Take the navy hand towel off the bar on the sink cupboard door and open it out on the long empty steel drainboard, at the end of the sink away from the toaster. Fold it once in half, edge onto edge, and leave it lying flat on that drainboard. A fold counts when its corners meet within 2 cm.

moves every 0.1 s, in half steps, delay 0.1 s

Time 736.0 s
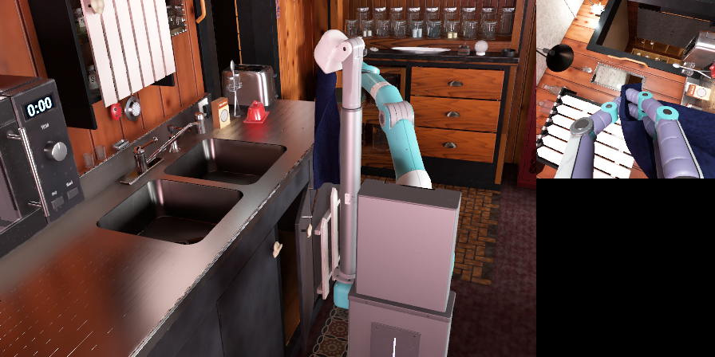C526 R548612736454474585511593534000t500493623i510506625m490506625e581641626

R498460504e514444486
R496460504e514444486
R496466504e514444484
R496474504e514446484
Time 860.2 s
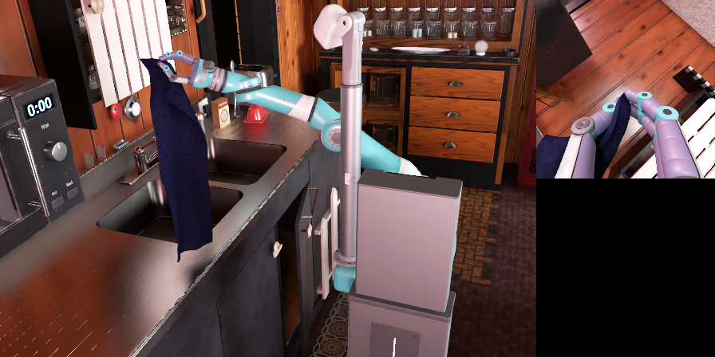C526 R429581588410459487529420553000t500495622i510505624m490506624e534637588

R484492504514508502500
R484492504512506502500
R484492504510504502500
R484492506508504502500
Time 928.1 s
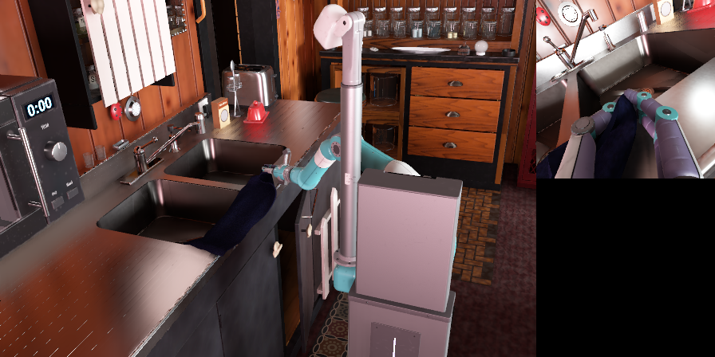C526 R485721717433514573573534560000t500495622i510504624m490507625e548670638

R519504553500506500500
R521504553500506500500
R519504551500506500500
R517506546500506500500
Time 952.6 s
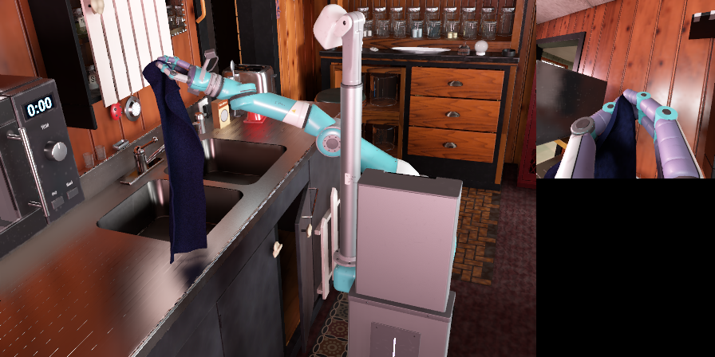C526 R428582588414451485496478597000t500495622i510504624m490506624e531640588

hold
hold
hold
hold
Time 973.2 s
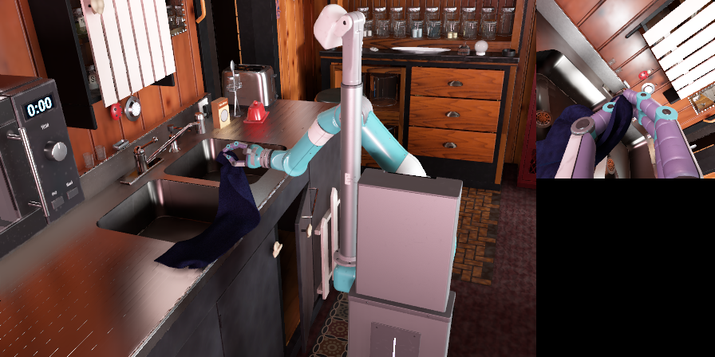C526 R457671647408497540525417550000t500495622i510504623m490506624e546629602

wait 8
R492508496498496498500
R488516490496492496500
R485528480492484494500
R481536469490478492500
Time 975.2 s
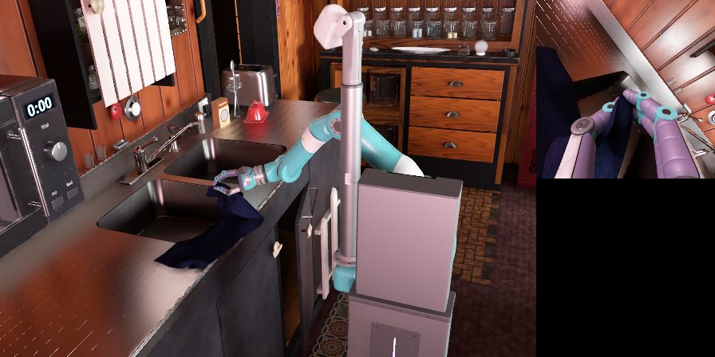C526 R446693625402521494480430568000t500495622i510504623m490506624e540638607

R475550461484472482500
R475550461484472482500
R473548463486474484500
R475542469488478484500
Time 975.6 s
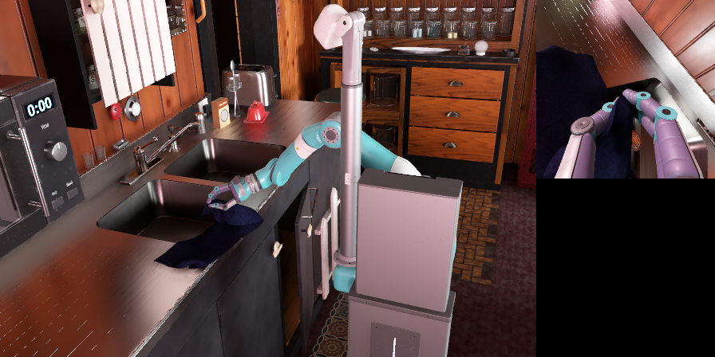C526 R442703616409532473459440569000t500495622i510503623m490506624e534645609

R481532477492484488500
R488524486494488492500
R492514494
hold
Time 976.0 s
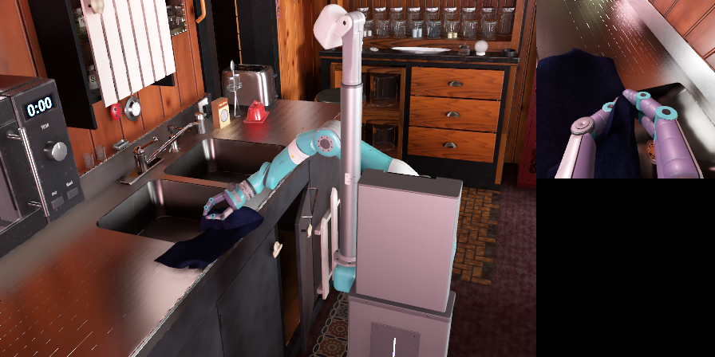C526 R440708612414536463449446567000t500495622i510503623m490506624e532650610

hold
hold
R494502504
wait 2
R490512496500496498500
R486524488502494496500
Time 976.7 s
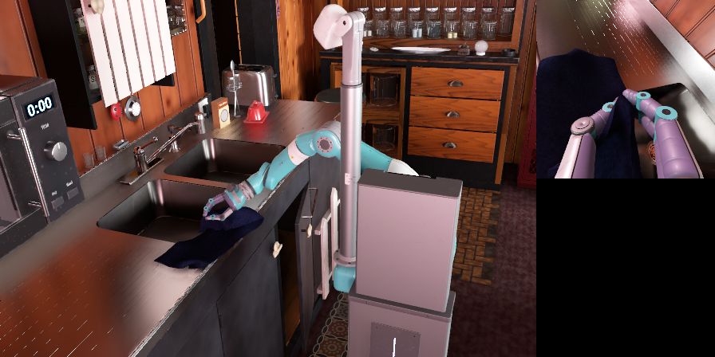C526 R440709612415536463448446567000t500495622i510503623m490506624e531651610

R483540478502492492500
R479546473504492490500
R479550471504492492500
R479548475504492492500
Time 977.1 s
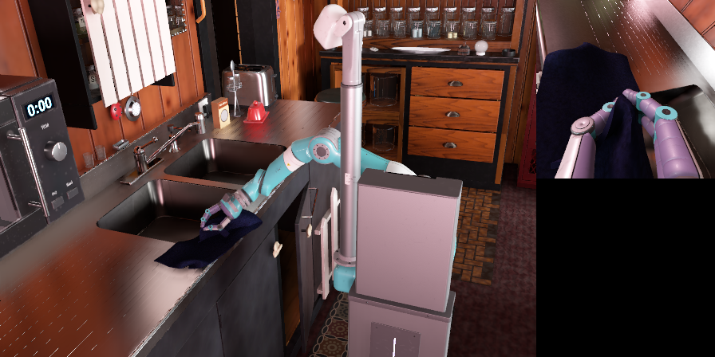C526 R437718606419542459442448562000t500495622i510503623m490506624e527657608

R480542483502492494500
R484538492
R486534494500498498500
R486530492
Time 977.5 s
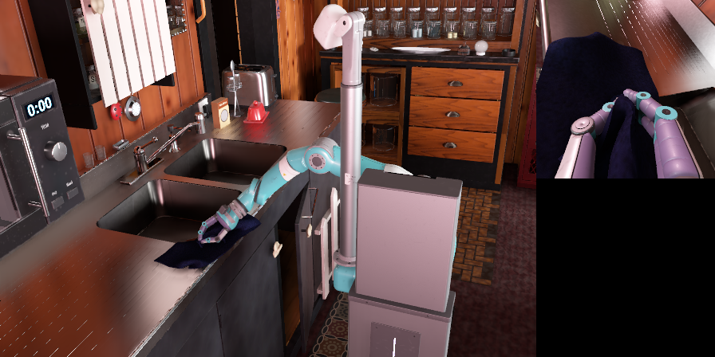C526 R435725603421544457438449560000t500495622i510503623m490506624e525663607

R480524485502498498500
R475520479
R467518469
R461518461498498498500
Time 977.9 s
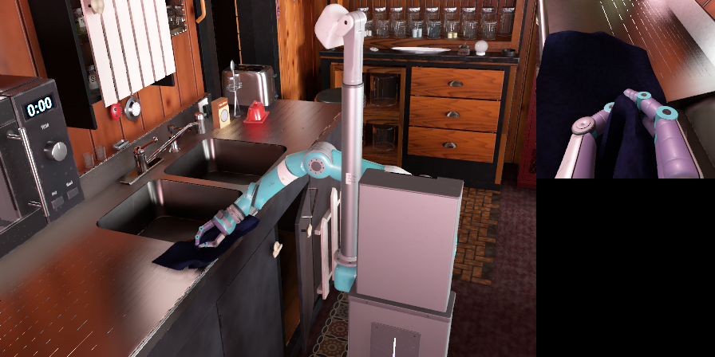C526 R432726598422545457438448559000t500498621i510504624m490508625e523665605

R455516455t500514492
R453516451500498498500
R453516451500498498500
R451516449
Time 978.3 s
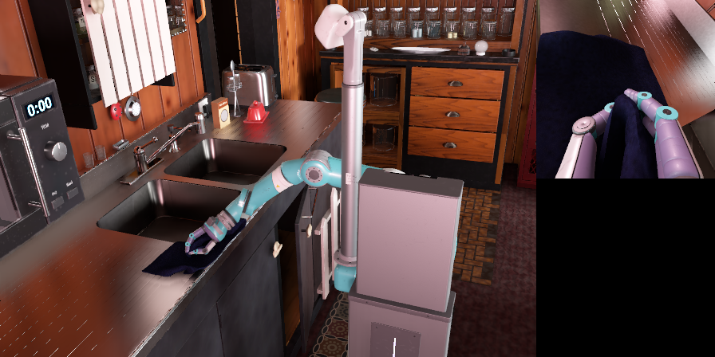C526 R425726589422545456437448558000t500498621i510505624m490508625e520670599

R451516451500498498500
R451516453500496498500
R455512457
R459506465
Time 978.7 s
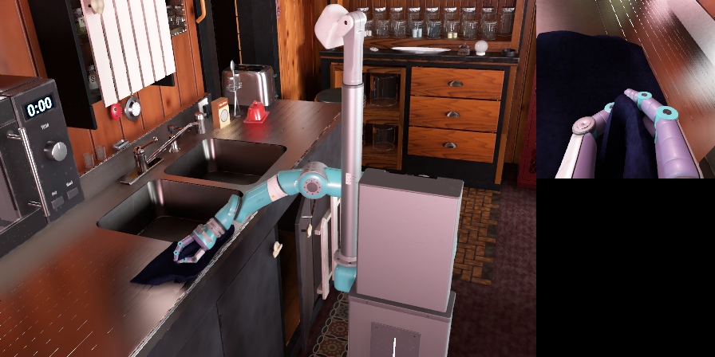C526 R418726579423545455436448557000t500498621i510505624m490508625e517677593

R470492483498500500500
R484476500496500504500
R496458516496502506500
R503448524494504508500
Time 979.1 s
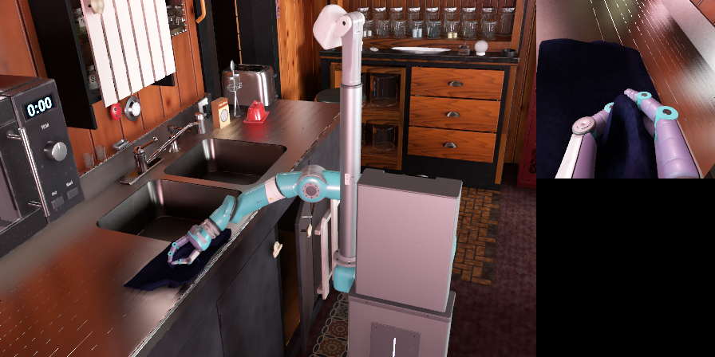C526 R417721577422543454438448558000t500498621i510504624m490507625e517674593

R503454522494504508500
R500468518496502506500
R494484512498500504500
R492496506
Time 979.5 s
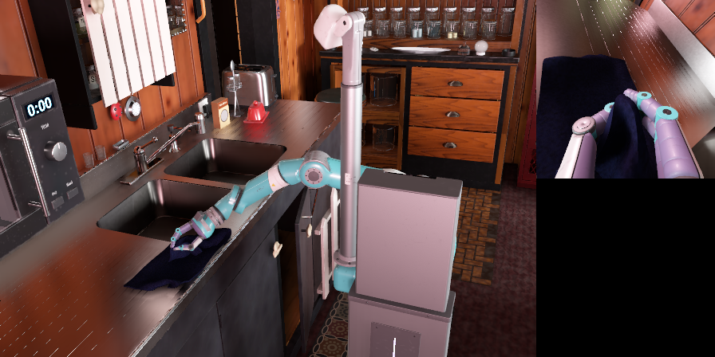C526 R419713580419537455441447561000t500498621i510504624m490507625e519666594

hold
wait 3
R490504502
R492506502
hold
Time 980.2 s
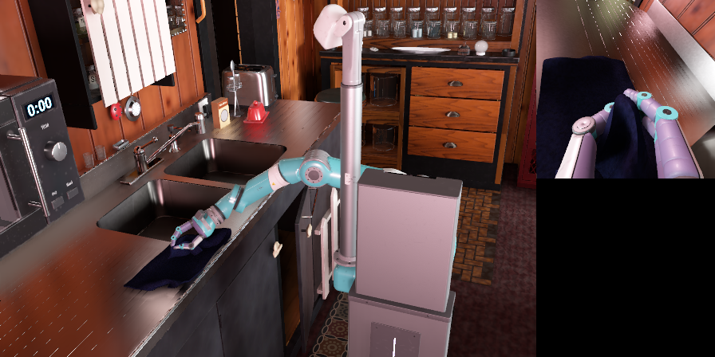C526 R419713580419537455441447561000t500498621i510504624m490507625e520666594

hold
hold
hold
R496500516498502498500
R503496532496504496500
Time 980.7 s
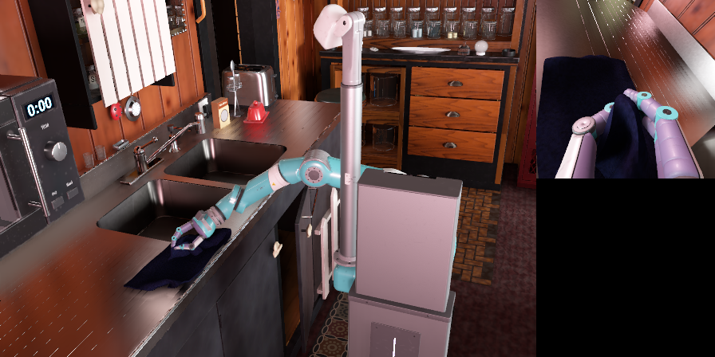C526 R420713581419537455441447562000t500498621i510504624m490507625e520665595

R513494548494504494500
R518494561492504494500
R518502561494504494500
R516514558498504494500
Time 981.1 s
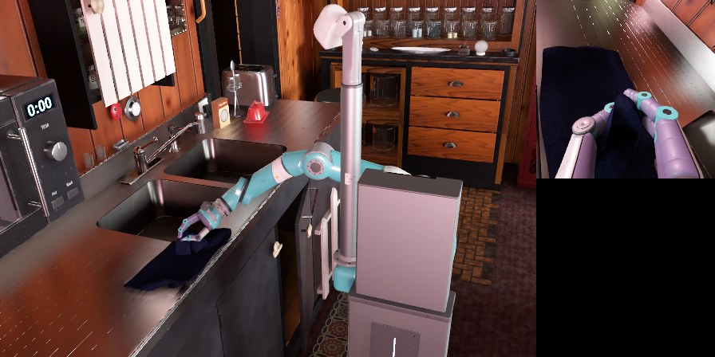C526 R425712592419539456442452566000t500498621i510504624m490507625e523661600

R513528554502502494500
R511538548506498494500
R507542538506496496500
R503540530506498498500
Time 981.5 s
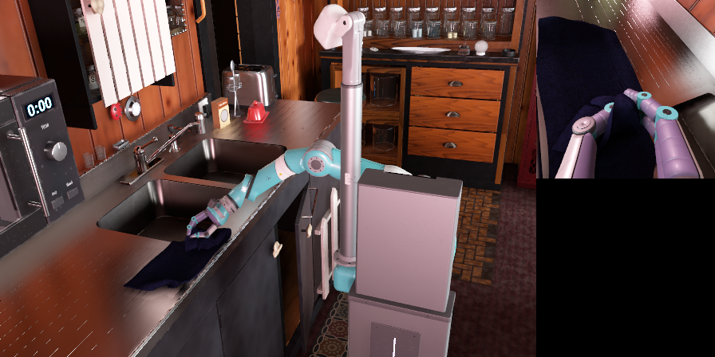C526 R429719602420543457440452564000t500498621i510504624m490507625e524664605

R498538518506498498500
R494536510506498498500
R490532504506498500500
R488532500504498500500
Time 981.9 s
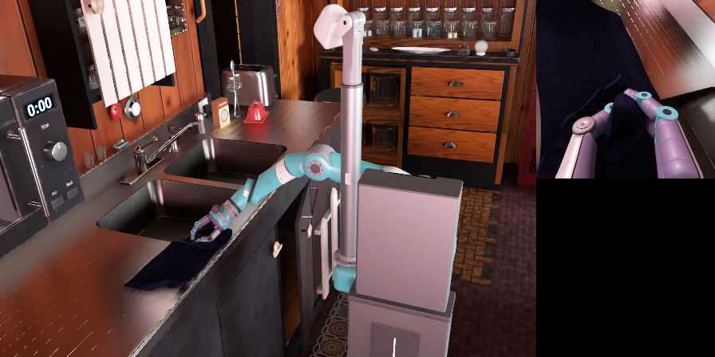C526 R430724603421545458439450561000t500498621i510505624m490508625e523668606

R482528488
R475528475502498498500
R467526461
R461526451500496500500
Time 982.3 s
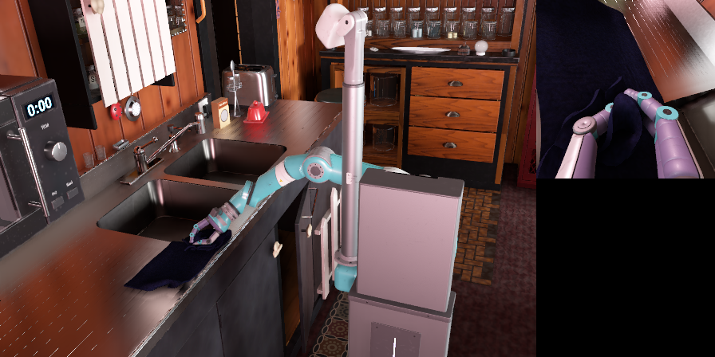C526 R428725600422546458438449560000t500499621i510505624m490508625e522669604

R457524445
R455524443500496502500
R454524441500496502500
R455524443498496502500
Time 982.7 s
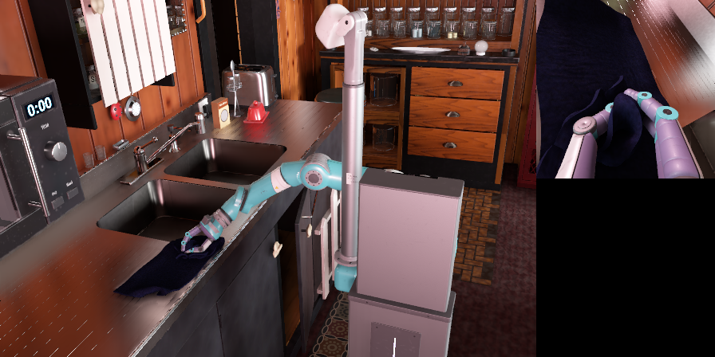C526 R422725588423546457437449558000t500499621i510505624m490508625e519672598

R453524445498496502500
R453522445
R457518451500498502500
R463512463
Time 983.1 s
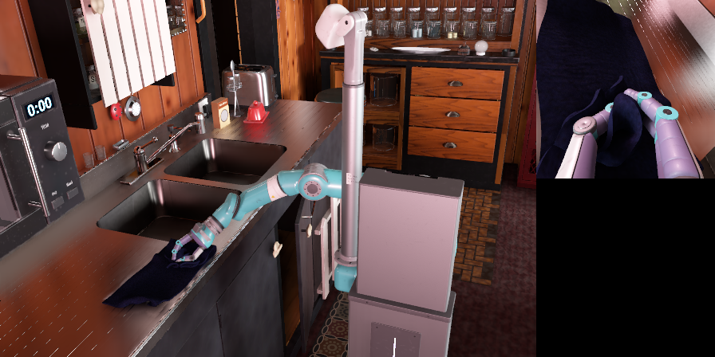C526 R417725578423546455436449557000t500499621i510505624m490508625e517677593

R474496483496500504500
R484480502492502506500
R494462516486506510500
R499450524484510510500
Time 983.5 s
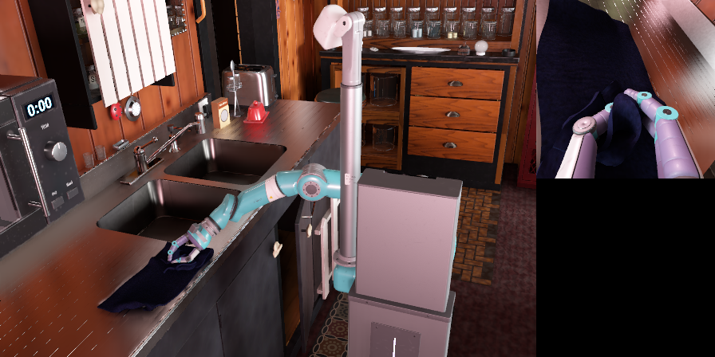C526 R417720577421541454438450561000t500499621i510505624m490508625e518673593

R501454524486510508500m500482491
R500468518488506506500
R494484512
R490496506498500502500
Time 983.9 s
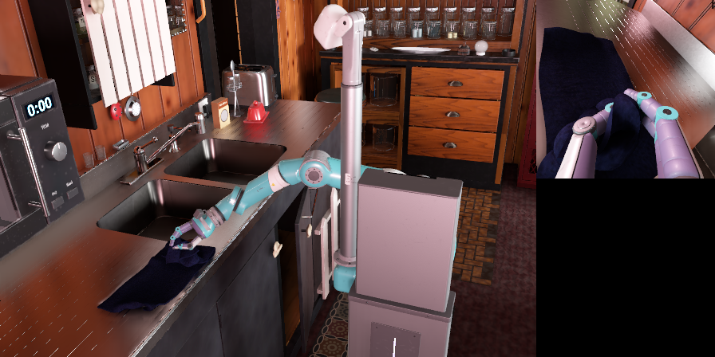C526 R419712581417534456444453568000t500499621i510505624m490508625e520665594

hold
hold
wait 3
R498506516500500498500
R503508530500502496500
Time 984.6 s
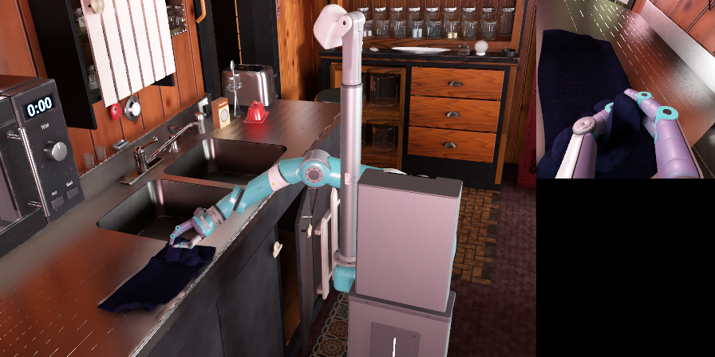C526 R419712581417534456444453568000t500499621i510505624m490508625e520665595

R509510544502502494500
R513514554504500494500
R513522552506498492500
R511530546508498492500
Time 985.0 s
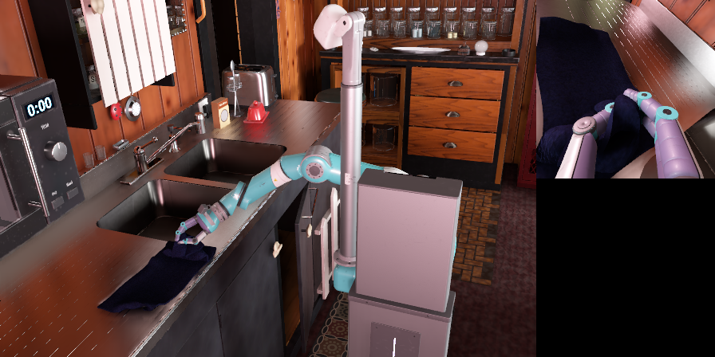C526 R423714590418538457443453568000t500499621i510505624m490508625e521664600

R505538534508496494500
R499540522508496496500
R494538512508496498500
R490536508506496498500
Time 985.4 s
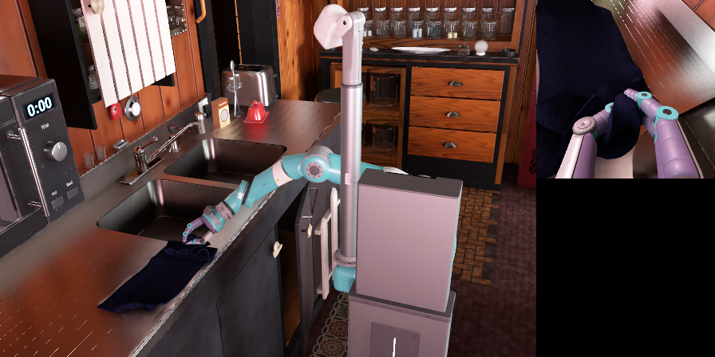C526 R425721596420543458440451563000t500499621i510505624m490508625e521667602

R488532502506498500500
R484532496504498500500
R480530485
R473528473500498498500
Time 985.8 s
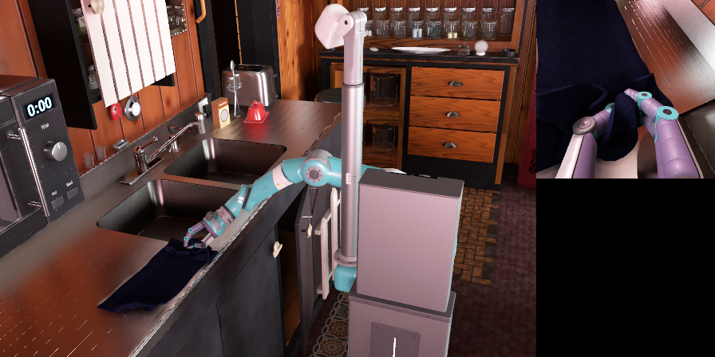C526 R425724595421544458439448560000t500500620i510505624m490508625e521670602

R467526461
R463526453500496498500
R461526447
R459526445500494500500
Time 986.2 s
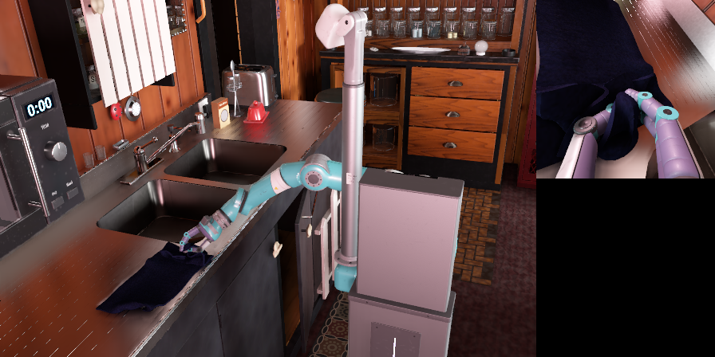C526 R422724588421544457438448559000t500500620i510505624m490509625e519673597

R459526445
R459524449498496500500
R463520457
R469512469498498500500
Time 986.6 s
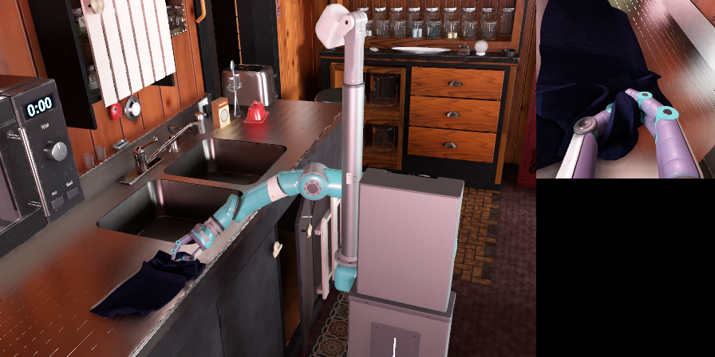C526 R417724578422543455437448558000t500500620i510505624m490509625e517677592

R476496487494500500500
R484478502488504502500
R492456514482512504500
R495438520474516505500
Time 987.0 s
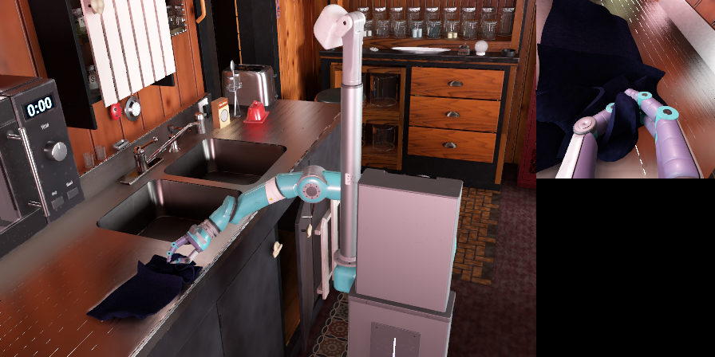C526 R416721575421541454439451562000t500500620i510505624m490508625e517672592

R499430524472518505500
R499434522472520505500
R499448520476516503500
R498462514482512502500
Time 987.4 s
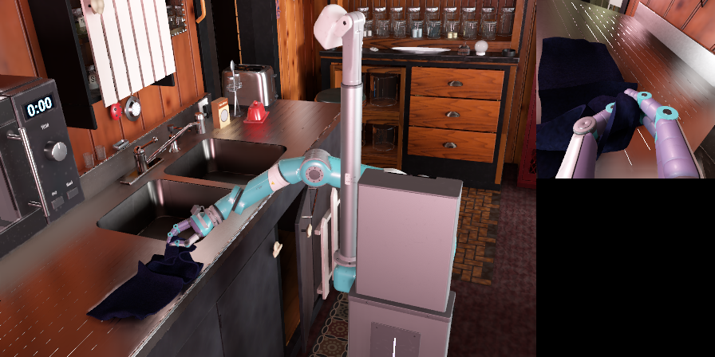C526 R417706580414529459450462578000t500500620i510505624m490508625e521661593

R494480508490506502500
hold
hold
hold
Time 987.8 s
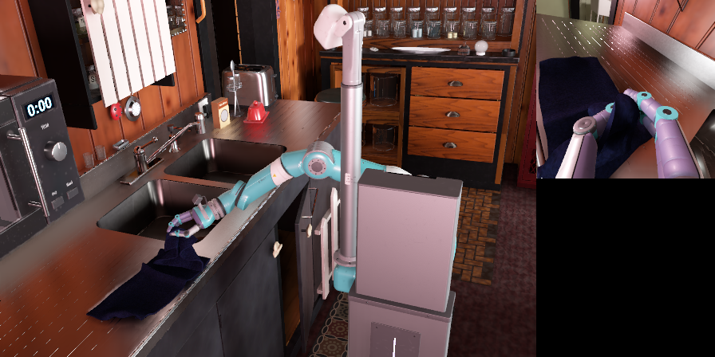C526 R418702581412526461454467582000t500500620i510505624m490508625e521659593

R492502502
hold
hold
R492502504
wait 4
R496490508496504500500
R500476514490506502500
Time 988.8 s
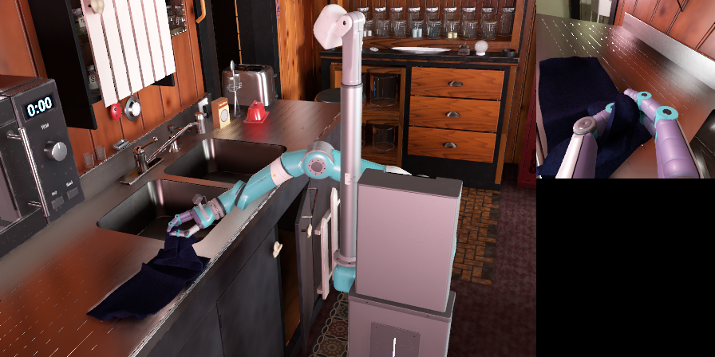C526 R418702581412525461454467582000t500500620i510505624m490508625e522658593

R507456524484512506500
R511442532478516509500
R515436538476520509500
R515434542476522511500
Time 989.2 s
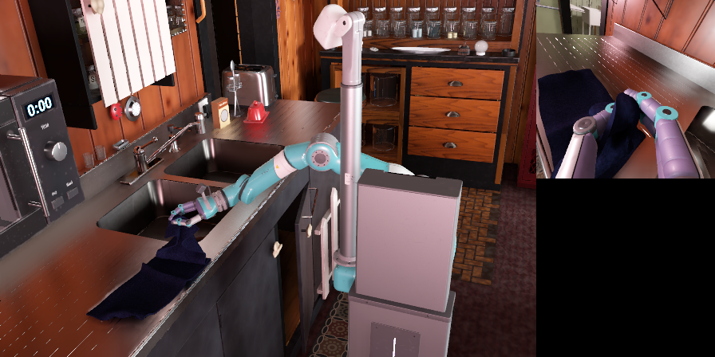C526 R421691586407516467464476590000t500499620i510504624m490508625e526649594

R519442547476526511500
R521454549476526511500
R523464551476528511500
R523474551478528511500
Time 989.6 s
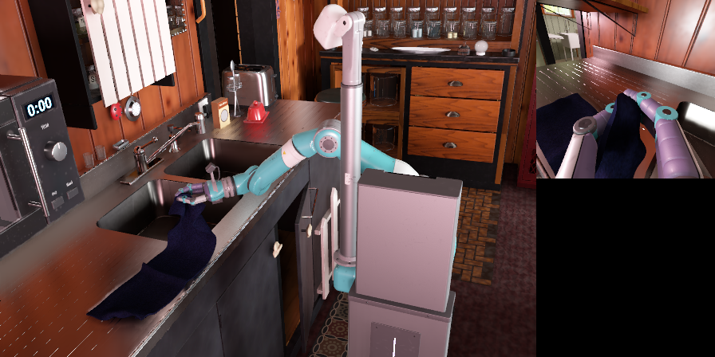C526 R426679596402504482482490598000t500499620i510504624m490508625e532641594

R525494551476526511500
R525514553474524511500
R527536555472524511500
R527550555472524509500
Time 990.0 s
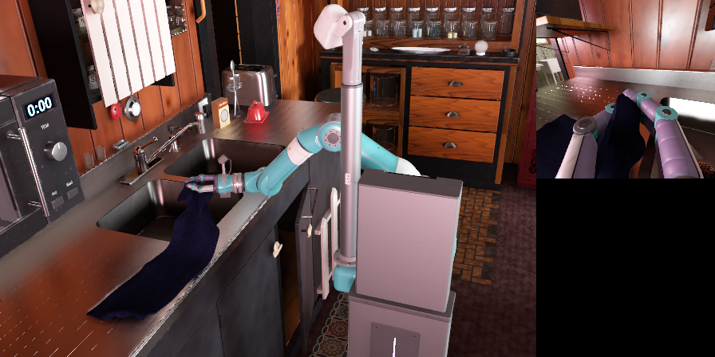C526 R433678607400494501501508600000t500499620i510504624m490508625e533640595

R525556553470522509500
R525558551470520509500
R523560549470518509500
R521560549470514509500
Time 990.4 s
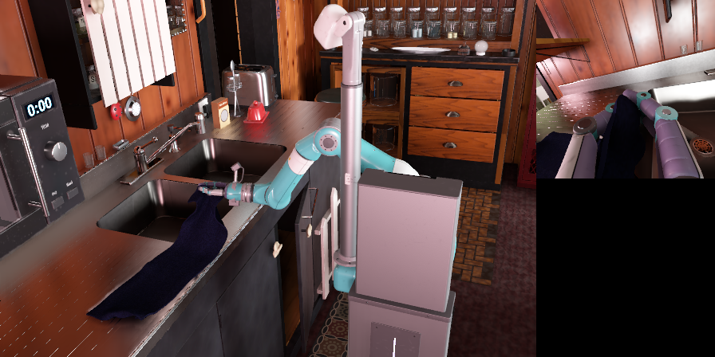C526 R439690618402490518515530594000t500499620i510504624m490508625e529646598

R519560547472512507500
R519560545472512507500
R519556541472512507500
R517552536474510507500
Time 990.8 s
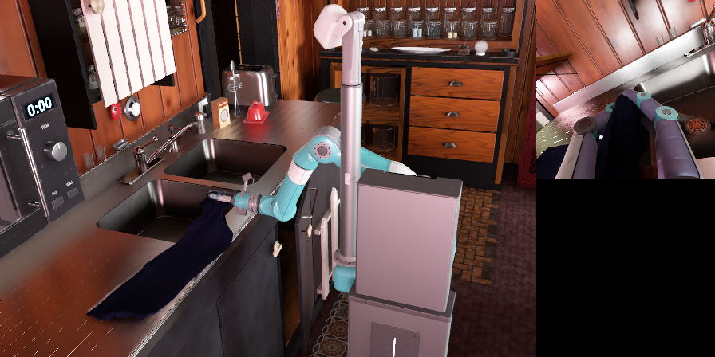C526 R444701628405489529520550584000t500499620i510504624m490508625e526653602

R511542528480506505500
R505528520488504504500
R500516512494504502500
hold
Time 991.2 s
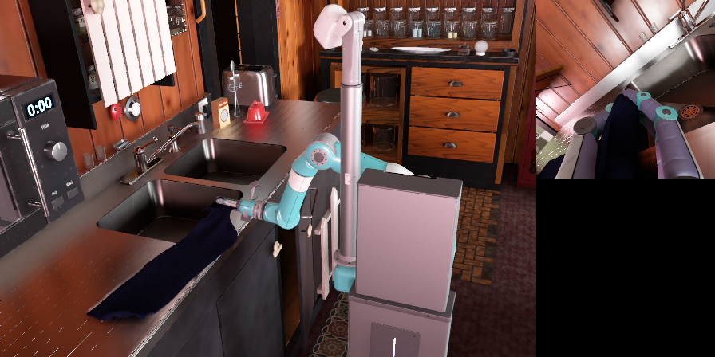C526 R447708633407490535522561576000t500499620i510504624m490508625e525658604

hold
hold
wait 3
R494502504
hold
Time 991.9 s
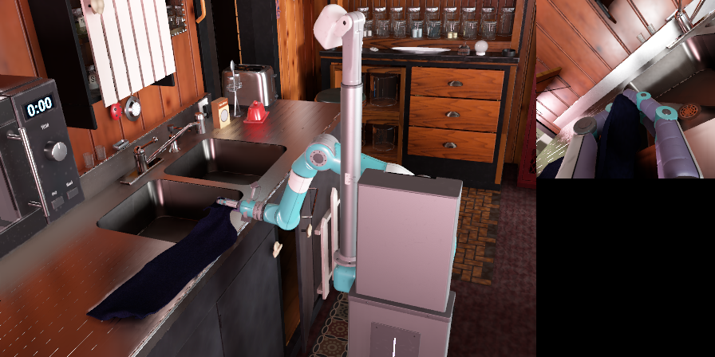C526 R447708633407490536522561576000t500499620i510504624m490508625e525658603

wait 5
R496506502
R498512506494500496500
R502518514490502492500
R503526520486504486500
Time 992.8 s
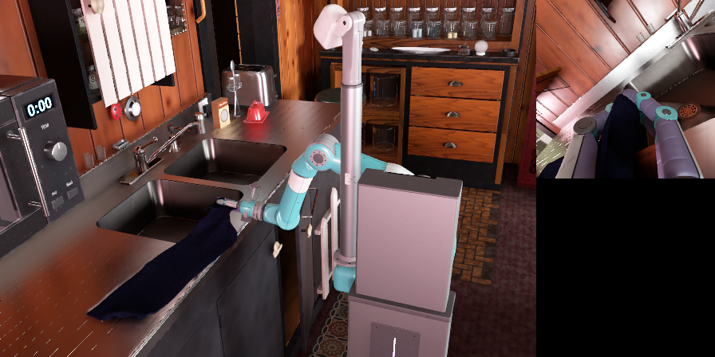C526 R448710634407492536524563574000t500499620i510504624m490508625e526657604

R505532524482506482500
R507536528480506481500
R507536528480506481500
R505530524482504484500
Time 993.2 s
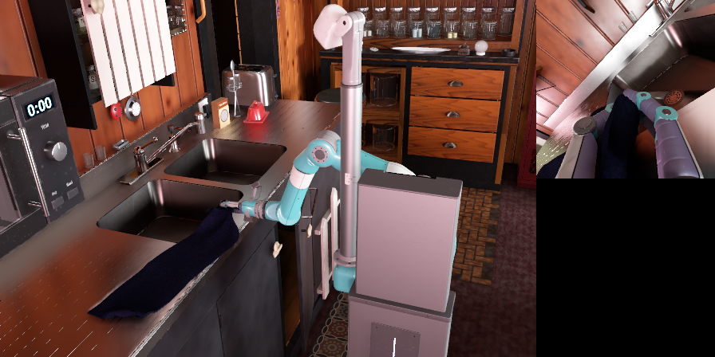C526 R450716639408508540534568565000t500499620i510504624m490508625e527655606

R504522518486502488500
hold
R498506506
hold
